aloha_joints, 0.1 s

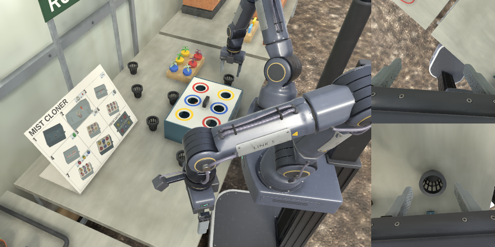R joints 32 25 -32 117 8 24 39, 234 -494 87, 0 0 -100, -96 27 0, 73. L joints 4 -4 -19 106 -21 71 4, 320 400 325, 0 0 -100, 35 -94 0, 110. Torso joints 583. Base. Camera 312 792 1025, 7 -69 -72, -99 -13 3
[0.063, -0.070, -0.329, 1.857, -0.366, 1.231, 0.063, 1.00, 0.565, 0.439, -0.557, 2.040, 0.142, 0.418, 0.680, 0.66, 0.583, 0.000, 0.000, 0.000]

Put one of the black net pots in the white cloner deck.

[0.063, -0.070, -0.328, 1.857, -0.366, 1.232, 0.064, 1.00, 0.606, 0.480, -0.522, 2.035, 0.168, 0.380, 0.657, 0.66, 0.583, 0.000, 0.000, 0.000]
